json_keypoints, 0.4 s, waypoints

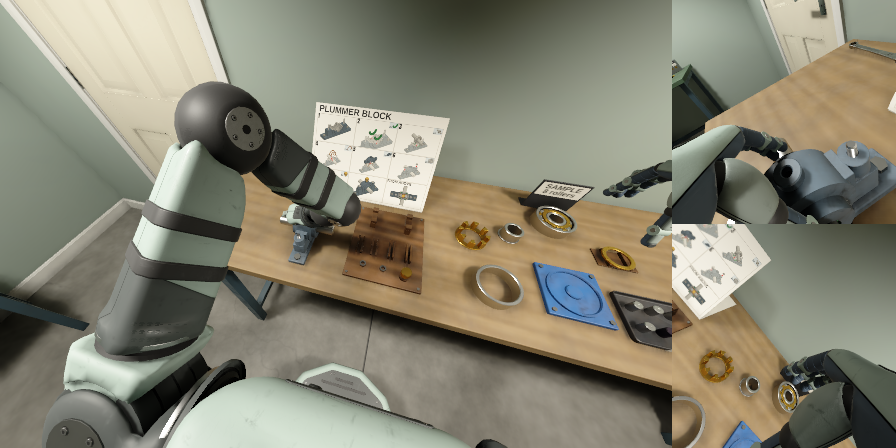R 449 -357 343, 0 0 -100, 100 0 0, 81, tips 13 -10 103, 18 89 104, 3 90 105, -11 90 102. L 515 208 87, 42 -2 -91, -2 -100 2, 80, tips 13 7 104, 20 -86 105, 5 -87 106, -8 -34 54. Base. Head 14 52. Camera 127 17 598, 60 15 -79, 25 -97 0
{"right": {"points": [448.8, -356.9, 463.0, 398.3, -356.7, 343.1, 498.9, -356.7, 343.0], "thumb": [12.5, -10.4, 103.3], "index": [17.8, 89.0, 104.3], "middle": [3.3, 89.6, 105.3], "ring": [-10.6, 89.9, 102.2]}, "left": {"points": [464.9, 210.3, 196.1, 514.5, 157.5, 88.1, 516.2, 257.7, 86.4], "thumb": [12.6, 6.6, 104.4], "index": [20.2, -85.8, 105.4], "middle": [5.1, -86.7, 105.5], "ring": [-8.2, -33.7, 53.8]}, "base": [0.0, 0.0, 0.000], "head": [0.248, 0.902]}

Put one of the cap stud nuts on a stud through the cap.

{"right": {"points": [448.2, -356.9, 463.4, 397.7, -356.7, 343.5, 498.3, -356.8, 343.3]}, "left": {"points": [464.9, 209.4, 245.5, 514.6, 156.5, 137.5, 516.3, 257.0, 135.8], "thumb": [12.6, 10.8, 103.3], "index": [20.1, -89.6, 104.1], "middle": [4.9, -89.2, 105.5], "ring": [-8.4, -34.0, 55.0]}, "base": [0.1, 0.1, 0.000]}
